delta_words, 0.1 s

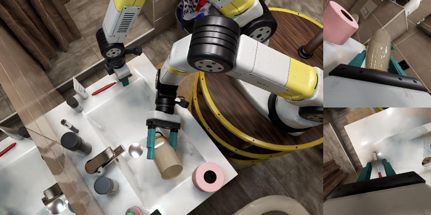R -153 962 427, 0 100 0, 51 0 -86, 40. L 0 874 109, -8 11 -99, -79 -61 0, 74. Camera 974, 0 95 30, 100 0 0

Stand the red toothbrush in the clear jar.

R down 1 L right 0 tipaway 0 close 4
